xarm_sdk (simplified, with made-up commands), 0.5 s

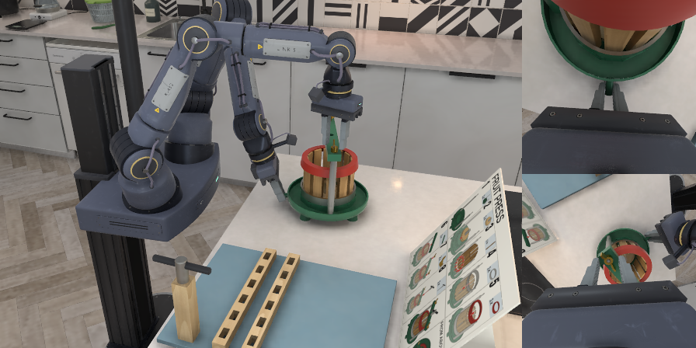R 546 -123 243, 0 0 -100, -93 37 0, 35. L 403 -55 33, 36 7 -93, 19 -98 0, 13. Base. Camera 643 -1261 789, -21 85 -49, 97 23 -1
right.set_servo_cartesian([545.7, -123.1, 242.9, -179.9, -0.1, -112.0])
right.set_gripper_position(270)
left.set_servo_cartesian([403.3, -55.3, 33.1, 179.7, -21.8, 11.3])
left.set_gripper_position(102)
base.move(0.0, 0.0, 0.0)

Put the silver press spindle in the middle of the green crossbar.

right.set_servo_cartesian([520.3, -193.3, 264.0, -180.0, -1.4, -103.3])
left.set_servo_cartesian([403.3, -54.9, 33.2, 179.7, -21.9, 11.3])
left.set_gripper_position(0)
